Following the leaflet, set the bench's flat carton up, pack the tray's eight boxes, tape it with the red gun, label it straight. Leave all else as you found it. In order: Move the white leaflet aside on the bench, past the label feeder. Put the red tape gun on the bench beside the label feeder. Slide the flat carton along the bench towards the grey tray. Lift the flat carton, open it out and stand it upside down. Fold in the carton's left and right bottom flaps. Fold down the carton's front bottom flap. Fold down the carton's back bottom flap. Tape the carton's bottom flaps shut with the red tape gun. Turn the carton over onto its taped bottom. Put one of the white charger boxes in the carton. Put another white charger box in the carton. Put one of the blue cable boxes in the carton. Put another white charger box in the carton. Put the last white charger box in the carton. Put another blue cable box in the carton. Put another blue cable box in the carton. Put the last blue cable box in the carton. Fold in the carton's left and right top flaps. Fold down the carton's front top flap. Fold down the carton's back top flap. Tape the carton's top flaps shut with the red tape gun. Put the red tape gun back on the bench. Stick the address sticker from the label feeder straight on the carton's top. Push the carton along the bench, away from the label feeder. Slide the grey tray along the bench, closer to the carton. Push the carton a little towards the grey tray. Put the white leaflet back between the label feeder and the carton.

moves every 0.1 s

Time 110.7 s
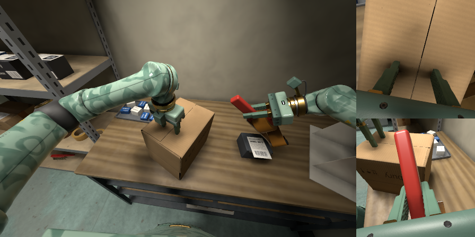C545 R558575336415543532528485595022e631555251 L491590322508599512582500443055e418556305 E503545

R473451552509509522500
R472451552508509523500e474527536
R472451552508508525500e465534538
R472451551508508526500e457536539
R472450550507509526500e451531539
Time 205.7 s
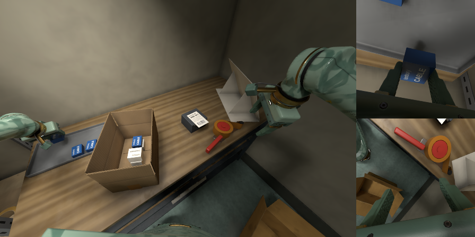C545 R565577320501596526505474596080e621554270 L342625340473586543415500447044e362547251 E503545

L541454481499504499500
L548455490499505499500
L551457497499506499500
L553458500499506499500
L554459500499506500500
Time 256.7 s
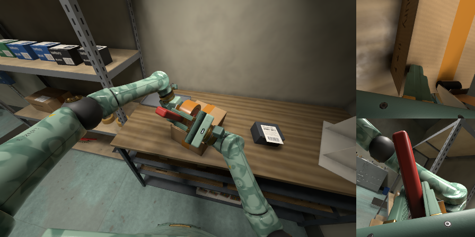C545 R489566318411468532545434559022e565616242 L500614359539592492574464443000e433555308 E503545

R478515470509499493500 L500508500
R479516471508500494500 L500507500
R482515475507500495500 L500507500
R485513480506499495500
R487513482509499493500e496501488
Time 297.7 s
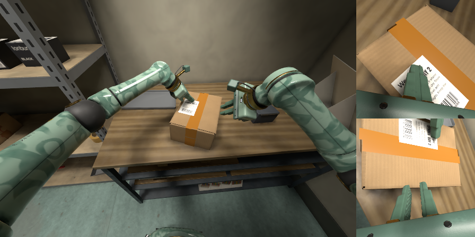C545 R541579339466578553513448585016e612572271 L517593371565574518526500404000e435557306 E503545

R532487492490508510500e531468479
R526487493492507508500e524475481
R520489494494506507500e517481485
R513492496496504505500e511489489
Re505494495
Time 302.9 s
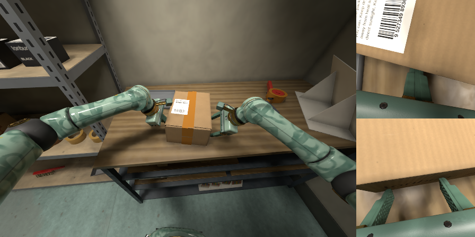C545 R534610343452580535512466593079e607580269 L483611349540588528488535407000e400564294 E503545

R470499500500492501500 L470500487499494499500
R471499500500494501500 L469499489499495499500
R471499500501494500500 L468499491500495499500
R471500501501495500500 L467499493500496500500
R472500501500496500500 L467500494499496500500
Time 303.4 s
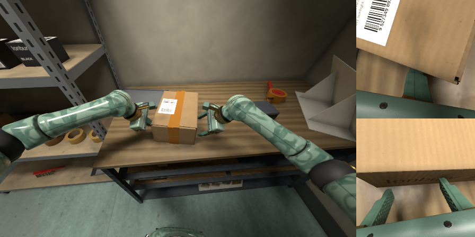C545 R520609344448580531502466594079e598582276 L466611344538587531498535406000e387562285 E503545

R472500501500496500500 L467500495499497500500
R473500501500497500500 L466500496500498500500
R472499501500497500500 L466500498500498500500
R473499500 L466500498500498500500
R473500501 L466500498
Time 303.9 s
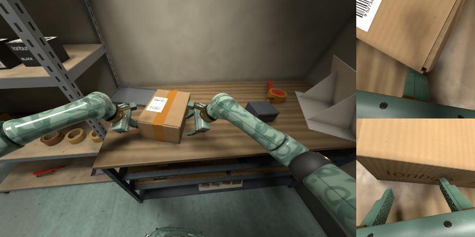C545 R506609344447580528498466594079e588582282 L449611342536587533502534406000e376559274 E503545

R473500502500499501500 L466499499
R473500501 L466500500500499500500
R473500501501499500500 L466500500
R472500502 L466500500
R471500503500499500500 L466500501
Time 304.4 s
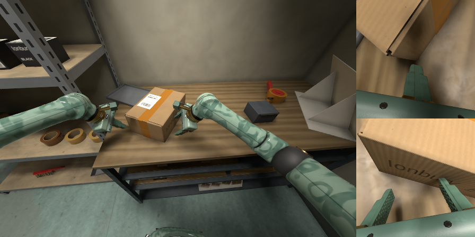C545 R492609345446580528497466594078e578582286 L431611342536587533503534406000e369556265 E503545

R473500503 L467500501
R474500503 L470501501
R473502505 L473502503
R475505507 L476503504
R496503504499500499500 L499504503 B500500500
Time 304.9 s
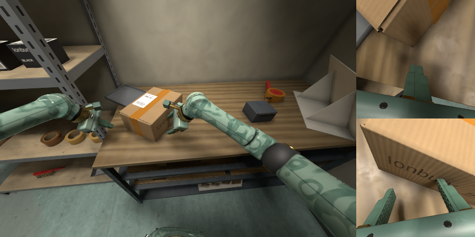C545 R484607345447579530500465594073e570582290 L416610343536587534503535406000e365553261 E503545

R498504505499499499500
R498504506499498499496
hold
R494502503499498500500 L498501501
hold
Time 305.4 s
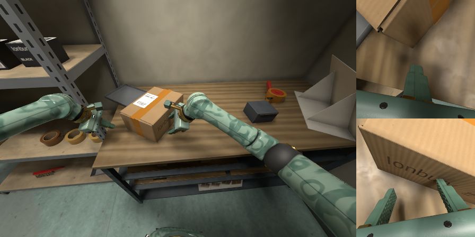C545 R486608344448580530500465594071e573582288 L419611343536587533503534406000e366554261 E503545

R496502502
R497501502
R498501501
hold
R499500501
R500499500 L500497499
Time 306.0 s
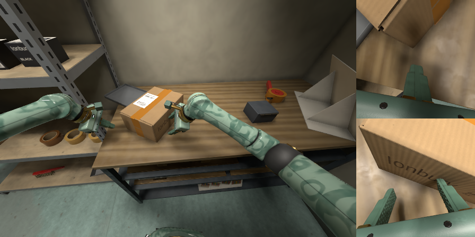C545 R486608344448580529499465594072e574582288 L419611343536587533503534406000e367554260 E503545

R505497497 L500485494
R514494494 L502471488500498499500
R528490491499499499500 L507458482499492498500
R541488492498498497500 L512454480497485497500
R552485499496496495500 L516461484496479495500
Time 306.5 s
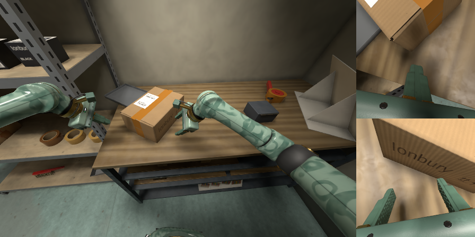C545 R497605341449581527497467594073e584580286 L422595336534587536515533407000e364548255 E503545

R559483506495494493500 L518471488496474494500
R562482509494494492500 L519476489495473494500
R563482508494494492500 L519476489495473494500
R563482508494494492500 L519477489495472493500
R563482508493494492500 L519477490496472493500
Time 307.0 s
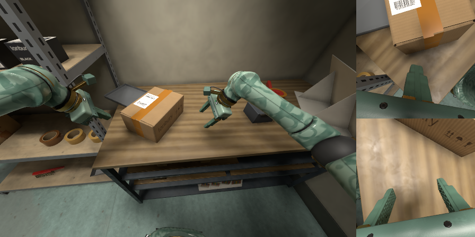C545 R528596345458589514483477596073e599567284 L431581330524587543561522423000e365545258 E503545

R563481508493494491500 L519477490495472494500
R564481509494494491500 L518477489495472494500
R564481509494494492500 L518478488495473494500
R563481508494495492500 L519478488495473493500
R563481508494494491500 L519478489495472493500
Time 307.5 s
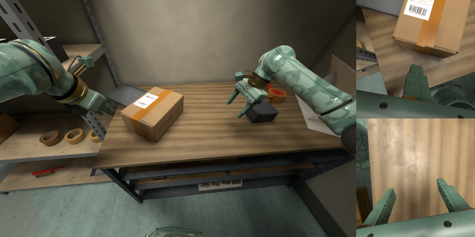C545 R561586349470595500471490595073e605553284 L441569324511589545592508462000e371540271 E503545

R561482507494494491500 L518478489496473494500
R550485505495496493500 L514482490496479496500
R536489504497497495500 L510487492497485497500
R518494502 L505494496498492498500
R506498500 L501498499
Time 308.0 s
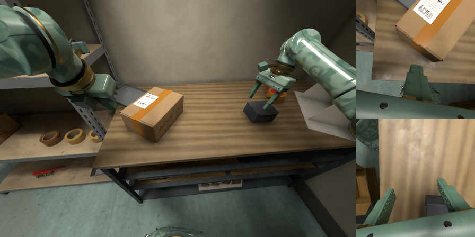C545 R583580353480598492463500593073e604544287 L447561320502591542600501494000e378530280 E503545

hold
hold
B500500501
B502498507
B506495519
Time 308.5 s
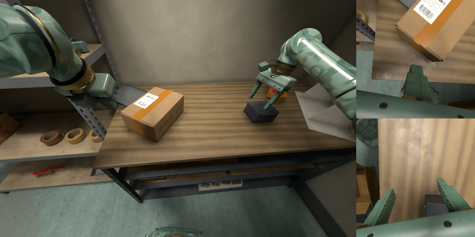C545 R583580353480598492463500593073e604544287 L447561320502591542600500494000e378530280 E503545

B510491532
B514488543
B517486554
B520484563
B523482570
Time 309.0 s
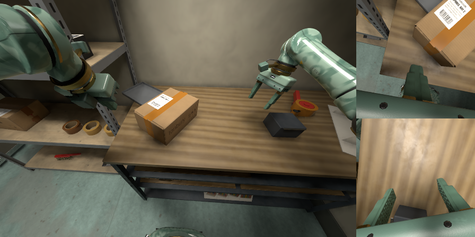C545 R583580353480598492463500593073e604544287 L447561320502591542600500494000e378530280 E503545

B525481576
B525480579
B525480579
B525480577
B524481573
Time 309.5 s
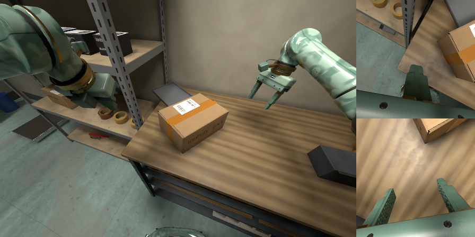C545 R583580353480598492463500593073e604544287 L447561320502591542600500494000e378530280 E503545

B522483567
B519485559
B515487549
B512490537
B508493524
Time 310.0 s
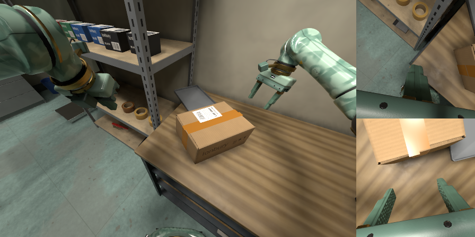C545 R583580353480598492463501593073e604544287 L447561320502591542600500494000e378530279 E503545

B504497511
hold
hold
hold
hold
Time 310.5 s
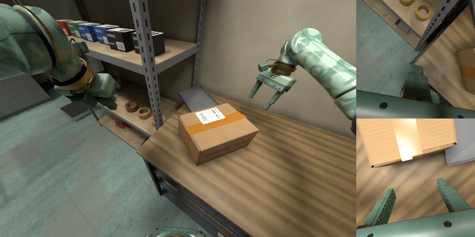C545 R583580353480598492463500593073e604544287 L447561320502591542600500494000e378530280 E503545

hold
hold
R497511498500500500517
R493524497500499500500
R490536497
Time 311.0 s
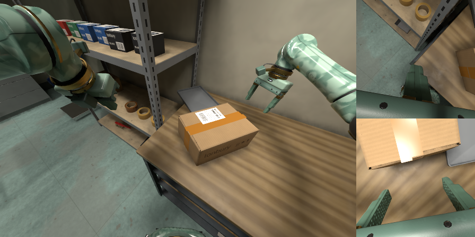C545 R582585352480598492463501593090e604547286 L447561320502591542600500494000e378530280 E503545

R489542496501499500500
R488545495501498500500
R487543495
R485532494500499500500
R483519493
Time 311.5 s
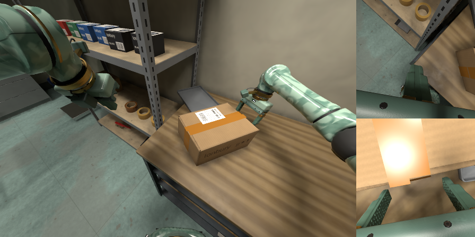C545 R575606350481598492461500592090e604560284 L447561320502591542600500494000e378529279 E503545

R481507492
R480502491
R478500490
R477499490
R477499490500499500500
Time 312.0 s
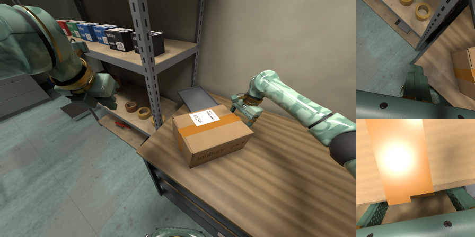C545 R564608345481598492461500592090e604562283 L447561320502591542600500494000e378529279 E503545

R477499490
R477499490
R477499490
R477500490
R477500490
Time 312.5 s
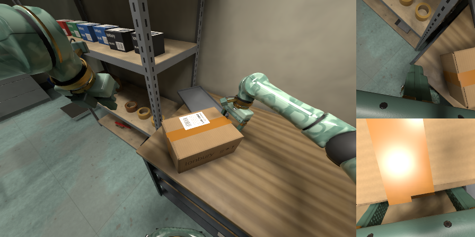C545 R553608340481598492460500592090e602563283 L447561320502591542600500494000e378529279 E503545

R477500490
R477499490
R477499490
R478499490
R482499492
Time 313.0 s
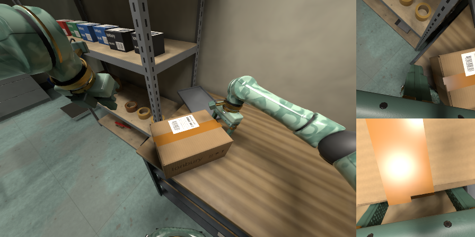C545 R541608335481598492460500592090e599564285 L447561320502591542600500494000e378529279 E503545

R487499494
R493500497
hold
hold
hold
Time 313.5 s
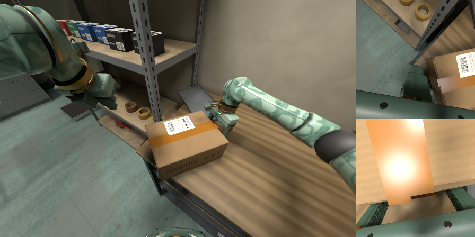C545 R537609334481598492460500592090e598564286 L447561320502591542600500494000e378529279 E503545

R512495506501500499460
R523491516502500497460
R528490533505500489460
R525493547508501480485
R521493555510501475500
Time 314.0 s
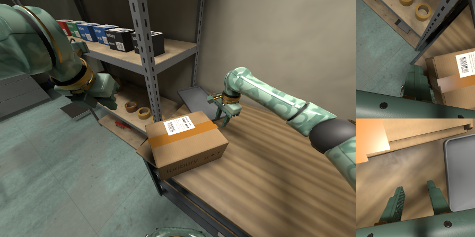C545 R548605350501600500461501592040e594559290 L447561320502591542600500494000e378529280 E503545

R518493555511500475500
R515493545510500479500
R512495532508500484500
R507497517505500491500
R502498506
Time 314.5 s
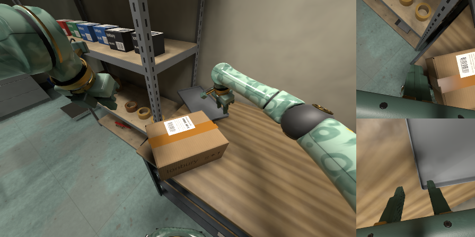C545 R554603367528595511461500592040e577554298 L447561320502591542600500494000e378529279 E503545

hold
hold
hold
hold
R497510499500501500495
R494522499
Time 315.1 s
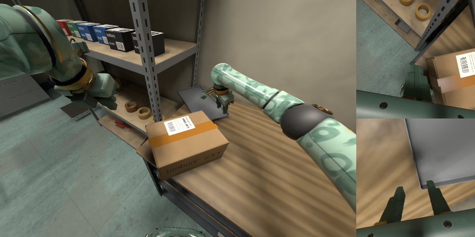C545 R554604367528595512462500592035e576555298 L447561320502591542600500494000e378530280 E503545

R492530499500501499500
R493531499500501499500
R495527499500501500500
R498521499
R499515499
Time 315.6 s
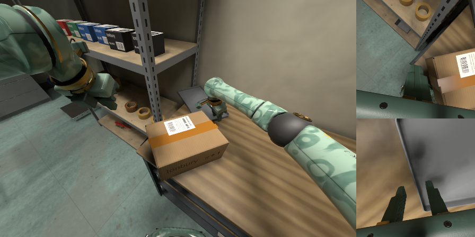C545 R551619367529595511463501593035e571561297 L447561320502591542600500494000e378529279 E503545

R500509500
R500504500
hold
R500500499
hold
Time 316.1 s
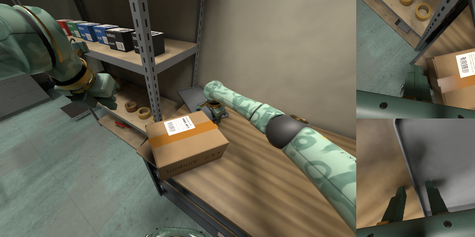C545 R551622367529595511463500593035e570563297 L447561320502591542600500494000e378530280 E503545

R500500500500500500465
R500499500
hold
R500499499
hold
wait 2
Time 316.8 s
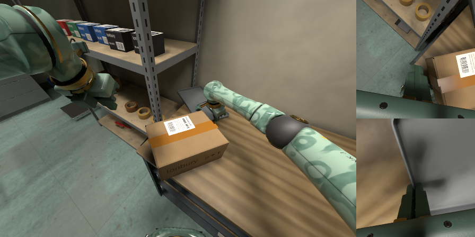C545 R551622367529595511463500593002e570563297 L447561320502591542600500494000e378530279 E503545

hold
R501499499
R505499497500499500500
R511499494500497500500
R517499491500495500500
R521499491500494500500
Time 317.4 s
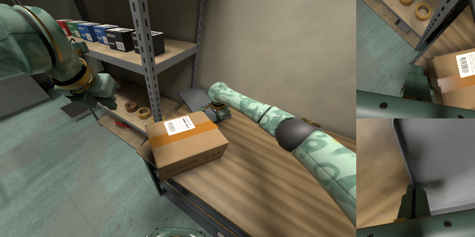C545 R556622364528595513458500591002e577564295 L447561320502591542600500494000e378530279 E503545

R523499493500493500500
R523499494500492500500
R523499496500491500500
R524499497500491500500
R524499497500491500500
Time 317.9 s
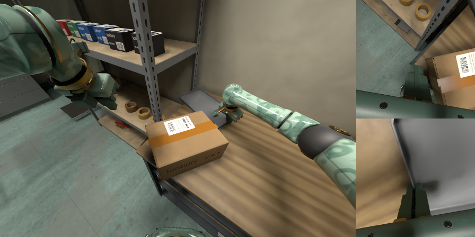C545 R569622362526595518444500583002e590565290 L447561320502591542600500494000e378530279 E503545

R524500496500491500500
R524499496499491500500
R523499497499491500500
R523499497500491500500
R523499497500492500500
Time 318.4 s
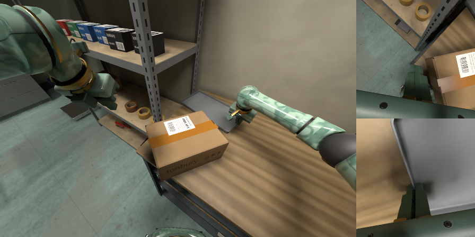C545 R580622361522595521431500573002e601565284 L447561320502591542600500494000e378530279 E503545

R524499497500492500500
R523499497500491500500
R519499497500493500500
R513499497500495499500
R507499498
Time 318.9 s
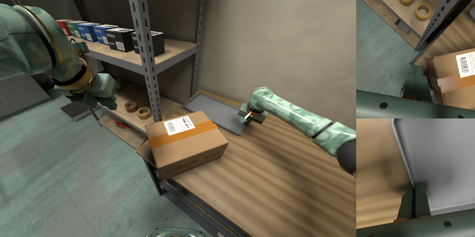C545 R590622360519595525422500563002e607565279 L447561320502591542600500494000e378530279 E503545

hold
R500499500500500500500
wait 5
R499499500
hold
hold
hold
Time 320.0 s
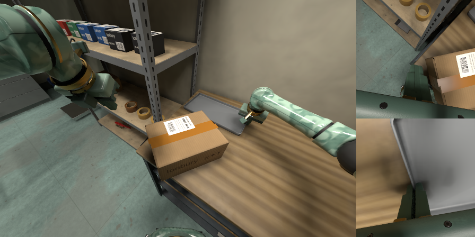C545 R591622360519595525421500562002e608565279 L447561320502591542600500494000e378529279 E503545

R500499499500500500517
hold
hold
hold
R500494500
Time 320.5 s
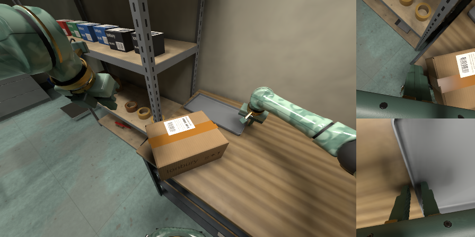C545 R591621360519595524421500562019e608565279 L447561320502591542600500494000e378530280 E503545

R500484500
R497473496499503501500
R493465488497508503500
R488468478495515507500
R483479469493522510500
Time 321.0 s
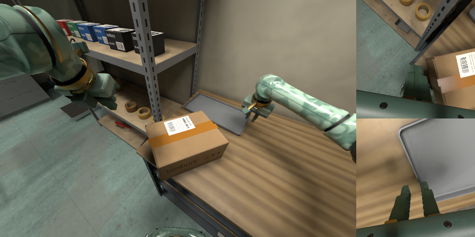C545 R588608355517597519429498570019e610559279 L447561320502591542600500494000e378530279 E503545

R479490464492526511500
R478494462491528512500e510487494
R477494462491528512500
R476494462491528512500
R476494462491528512500
